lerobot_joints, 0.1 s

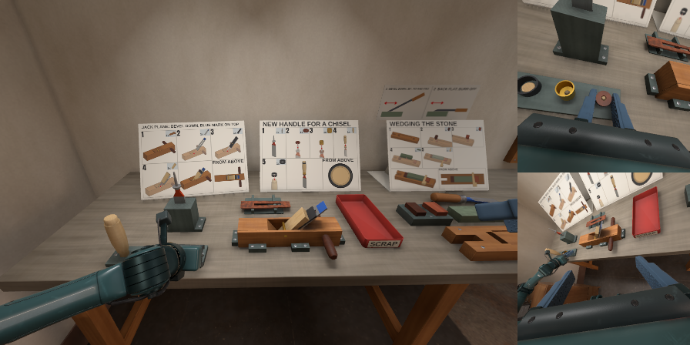R joints 112 128 -67 133 -55 78 17, 260 -392 274, 70 37 -61, 11 -90 -43, 110. L joints 64 36 -81 113 -158 69 70, 539 70 29, 75 -19 -63, -24 -97 1, 26. Torso joints 273. Base. Camera 119 -20 452, 87 -19 -45, -22 -98 0
{"right_j1.pos": 112.3, "right_j2.pos": 128.1, "right_j3.pos": -67.4, "right_j4.pos": 132.6, "right_j5.pos": -55.1, "right_j6.pos": 78.2, "right_j7.pos": 17.1, "right_grip.pos": 100, "left_j1.pos": 64.4, "left_j2.pos": 36.1, "left_j3.pos": -81.3, "left_j4.pos": 113.3, "left_j5.pos": -158.2, "left_j6.pos": 69.1, "left_j7.pos": 69.8, "left_grip.pos": 24, "t1.pos": 273.2, "forward.pos": 0.0, "left.pos": 0.0, "turn_left.pos": 0.0}

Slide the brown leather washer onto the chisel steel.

{"right_j1.pos": 112.3, "right_j2.pos": 128.1, "right_j3.pos": -67.4, "right_j4.pos": 132.6, "right_j5.pos": -55.1, "right_j6.pos": 78.2, "right_j7.pos": 17.1, "right_grip.pos": 100, "left_j1.pos": 64.6, "left_j2.pos": 36.1, "left_j3.pos": -81.2, "left_j4.pos": 113.4, "left_j5.pos": -157.9, "left_j6.pos": 69.3, "left_j7.pos": 69.7, "left_grip.pos": 21, "t1.pos": 273.3, "forward.pos": -0.1, "left.pos": 0.0, "turn_left.pos": 0.0}
